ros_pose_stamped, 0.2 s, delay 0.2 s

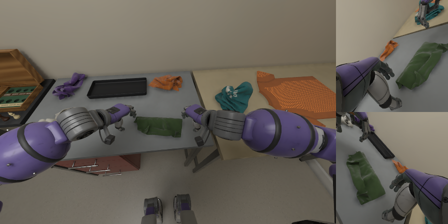R 386 -128 898, 13 -3 -99, 92 39 10, 60, tips 15 9 124, 24 84 125, 6 84 125, -10 40 66. L 415 155 898, 13 3 -99, -86 51 -10, 60, tips 15 -10 124, 24 -84 125, 7 -85 125, -10 -40 66. Base. Head -5 55. Camera 143 -6 1341, 57 -5 -82, -9 -100 0
right_pose: {position: {x: 0.3859, y: -0.1281, z: 0.8984}, orientation: {x: 0.552, y: 0.831, z: 0.021, w: 0.063}}
right_gripper: {position: 0.0602}
right_thumb: {thumb_x: 0.0151, thumb_y: 0.0090, thumb_z: 0.1243}
right_index: {index_x: 0.0239, index_y: 0.0843, index_z: 0.1253}
right_middle: {middle_x: 0.0063, middle_y: 0.0841, middle_z: 0.1254}
right_ring: {ring_x: -0.0099, ring_y: 0.0403, ring_z: 0.0661}
left_pose: {position: {x: 0.4149, y: 0.1549, z: 0.8980}, orientation: {x: -0.496, y: 0.866, z: -0.023, w: 0.065}}
left_gripper: {position: 0.0597}
left_thumb: {thumb_x: 0.0150, thumb_y: -0.0095, thumb_z: 0.1242}
left_index: {index_x: 0.0238, index_y: -0.0839, index_z: 0.1253}
left_middle: {middle_x: 0.0066, middle_y: -0.0845, middle_z: 0.1251}
left_ring: {ring_x: -0.0099, ring_y: -0.0401, ring_z: 0.0663}
base: {forward: 0.0000, left: 0.0000, turn_left: 0.000}
head: {pan: -0.086, tilt: 0.958}

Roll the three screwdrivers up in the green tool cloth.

right_pose: {position: {x: 0.4012, y: -0.1387, z: 0.9022}, orientation: {x: 0.652, y: 0.758, z: 0.005, w: 0.014}}
right_gripper: {position: 0.0604}
right_thumb: {thumb_x: 0.0151, thumb_y: 0.0088, thumb_z: 0.1243}
right_index: {index_x: 0.0239, index_y: 0.0845, index_z: 0.1253}
right_middle: {middle_x: 0.0063, middle_y: 0.0839, middle_z: 0.1254}
right_ring: {ring_x: -0.0099, ring_y: 0.0408, ring_z: 0.0654}
left_pose: {position: {x: 0.4318, y: 0.1653, z: 0.9016}, orientation: {x: -0.585, y: 0.811, z: -0.004, w: 0.013}}
left_thumb: {thumb_x: 0.0150, thumb_y: -0.0097, thumb_z: 0.1241}
left_index: {index_x: 0.0237, index_y: -0.0841, index_z: 0.1253}
left_middle: {middle_x: 0.0066, middle_y: -0.0847, middle_z: 0.1251}
left_ring: {ring_x: -0.0099, ring_y: -0.0401, ring_z: 0.0664}
base: {forward: 0.0000, left: -0.0001, turn_left: 0.000}
